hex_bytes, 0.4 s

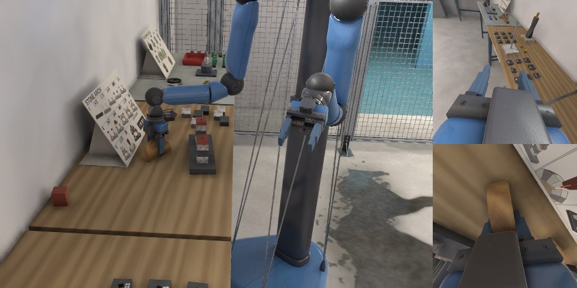R -221 767 1545, 0 100 -1, -81 0 59, 40. L 207 430 926, -40 37 -84, -90 0 43, 62. Base. Camera 796, 1 43 90, 100 -3 0

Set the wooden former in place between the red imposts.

82E8205AC800800800AB0800800800800800800564800800800
